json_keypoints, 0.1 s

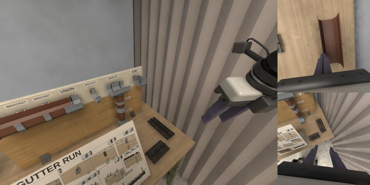R 386 -277 395, 34 0 -94, -1 -100 0, 52. L 423 698 42, 19 11 -97, 84 50 22, 1. Base. Camera 159 -9 657, 83 -9 -54, -11 -99 0
{"right": {"points": [345.0, -277.0, 508.1, 386.6, -241.6, 395.4, 386.1, -313.2, 395.5]}, "left": {"points": [399.8, 684.8, 158.6, 431.8, 703.5, 43.9, 414.1, 692.9, 39.2]}, "base": [0.0, 0.0, 0.000]}

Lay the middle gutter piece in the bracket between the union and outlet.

{"right": {"points": [344.7, -277.6, 508.1, 386.3, -242.2, 395.5, 385.9, -313.7, 395.6]}, "left": {"points": [399.5, 684.8, 204.5, 431.2, 703.2, 89.8, 414.5, 693.2, 85.3]}, "base": [0.0, -0.1, 0.000]}
